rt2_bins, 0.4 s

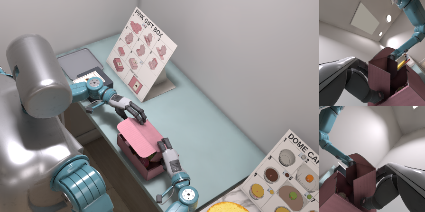R 467 -161 109, 35 72 -59, 23 55 80, 50, tips 15 14 125, 21 80 126, 4 79 125. L 484 -1 108, 19 -78 -59, -11 59 -80, 50, tips 16 -15 125, 21 -80 125, 4 -79 125. Base. Camera -227 -692 1319, 51 43 -74, 73 -67 11

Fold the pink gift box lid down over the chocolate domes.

0 127 129 124 124 119 131 125 128 128 128 128 128 128 128 128 128 126 128 124 130 118 126 123 128 128 128 128 129 128 128 128 128 128 128 128
